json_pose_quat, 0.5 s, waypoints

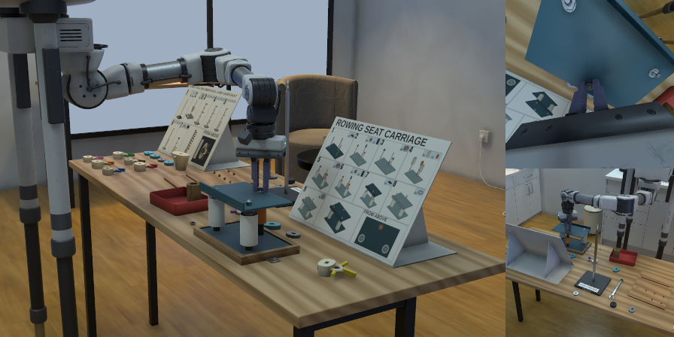R 526 -411 137, 1 2 -100, -71 70 1, 12. Base. Camera -299 -1731 539, 51 83 -23, 85 -52 0
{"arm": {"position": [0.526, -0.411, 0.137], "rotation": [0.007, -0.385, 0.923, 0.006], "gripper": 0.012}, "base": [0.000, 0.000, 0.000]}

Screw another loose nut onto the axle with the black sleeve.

{"arm": {"position": [0.524, -0.414, 0.136], "rotation": [0.000, 0.209, 0.978, 0.003], "gripper": 0.008}}
